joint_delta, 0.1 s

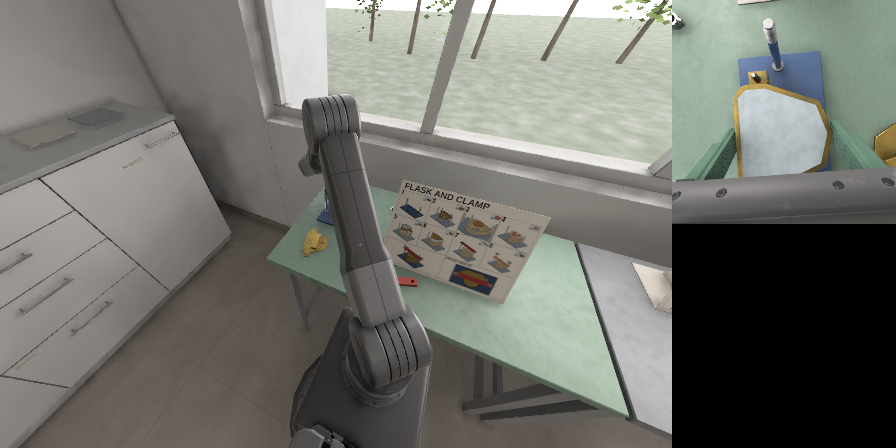R joints -43 58 68 -17 71 -38, 551 293 929, 0 -38 -93, -100 1 0, 95. Torso joints 522. Base. Camera -95 36 1564, 62 29 -73, 42 -91 0

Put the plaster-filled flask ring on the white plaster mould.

R500504501499496502490 B500500500
